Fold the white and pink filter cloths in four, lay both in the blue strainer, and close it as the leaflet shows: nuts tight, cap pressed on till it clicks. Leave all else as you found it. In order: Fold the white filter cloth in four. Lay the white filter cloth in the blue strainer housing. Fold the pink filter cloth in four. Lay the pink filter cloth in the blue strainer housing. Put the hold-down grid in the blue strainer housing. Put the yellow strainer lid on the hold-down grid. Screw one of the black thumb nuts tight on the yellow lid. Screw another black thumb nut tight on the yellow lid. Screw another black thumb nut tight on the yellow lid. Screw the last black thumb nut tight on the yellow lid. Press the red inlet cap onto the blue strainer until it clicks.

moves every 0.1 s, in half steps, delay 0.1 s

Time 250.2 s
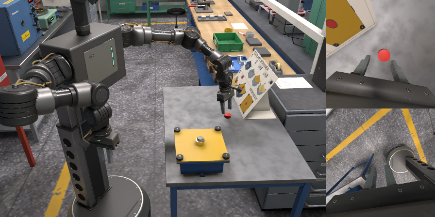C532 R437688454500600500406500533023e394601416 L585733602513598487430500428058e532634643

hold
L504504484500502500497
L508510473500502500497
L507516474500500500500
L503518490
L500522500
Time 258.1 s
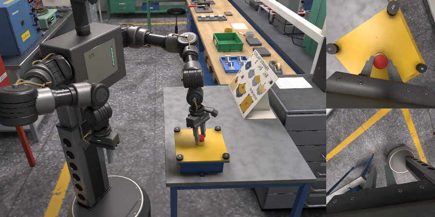C532 R437688454500600500406500533023e394601416 L534709509514598486431500428037e523621576

L500500500500500500517
hold
hold
hold
L499498502
L499482502
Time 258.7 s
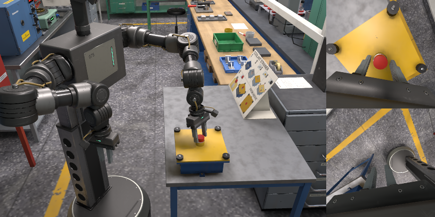C532 R437688454500600500406500533023e394601416 L534709509514598486431500428054e523621576

L500460500
L500436500
L500422500e499444506
L500428500e494434503
L500446500
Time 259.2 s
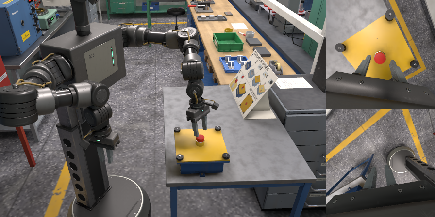C532 R437688454500600500406500533023e394601416 L534696509514598486431500428054e523610577

L500472500
hold
hold
hold
L499500502
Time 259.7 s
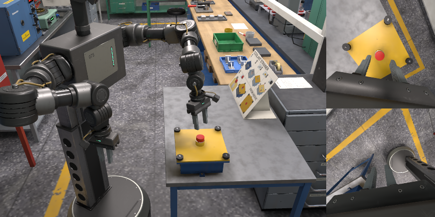C532 R437688454500600500406500533023e394601416 L534691509514598487431500428054e523607577

hold
hold
hold
hold
hold
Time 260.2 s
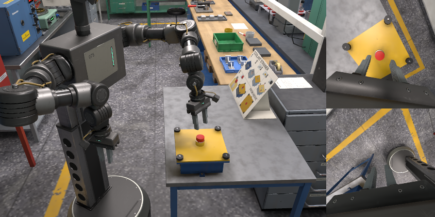C532 R437688454500600500406500533023e394601416 L534691509514598487431500428054e523607577

hold
hold
hold
hold
hold
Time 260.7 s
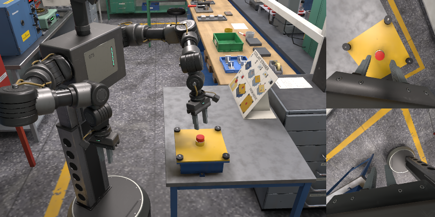C532 R437688454500600500406500533023e394601416 L534691509514598487431500428054e523607577

done
